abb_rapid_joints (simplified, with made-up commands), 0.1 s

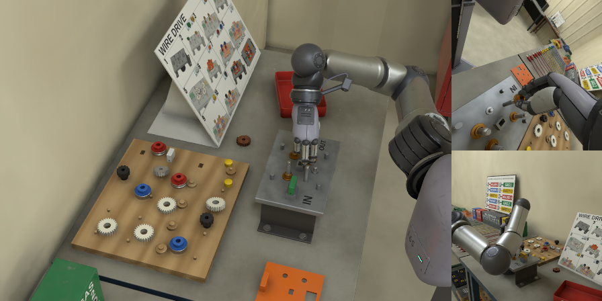R joints 124 118 81 132 -54 -95 -48, 251 -274 160, -3 3 -100, 27 96 2, 7, tips 12 29 104, 20 49 106, 5 49 104, -8 36 47. Torso joints 694. Base. Camera 575 604 1075, -12 -71 -70, -99 16 1
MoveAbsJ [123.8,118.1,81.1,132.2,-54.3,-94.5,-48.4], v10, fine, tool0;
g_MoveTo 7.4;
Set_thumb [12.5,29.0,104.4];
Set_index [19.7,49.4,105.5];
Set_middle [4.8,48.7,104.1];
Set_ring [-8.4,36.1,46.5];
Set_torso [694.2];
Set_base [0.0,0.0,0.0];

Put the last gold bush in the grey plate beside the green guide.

MoveAbsJ [123.1,118.0,79.8,131.2,-54.0,-94.3,-48.9], v60, fine, tool0;
g_MoveTo 0.0;
Set_thumb [14.2,38.5,101.7];
Set_index [18.8,43.1,103.3];
Set_middle [4.6,46.0,103.4];
Set_ring [-8.3,36.0,46.6];
Set_base [-0.1,0.1,0.0];
